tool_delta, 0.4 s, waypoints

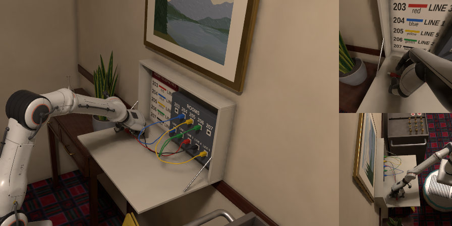R -150 800 1413, -29 84 46, 85 1 53, 14, tips 24 42 155, 24 92 157, 9 62 105, -14 57 94, -30 55 85. Base. Camera 821, 3 44 90, 100 -7 0

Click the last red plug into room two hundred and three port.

R493508514501500499493t500504500i501491500m500500500l501501499 B500500500
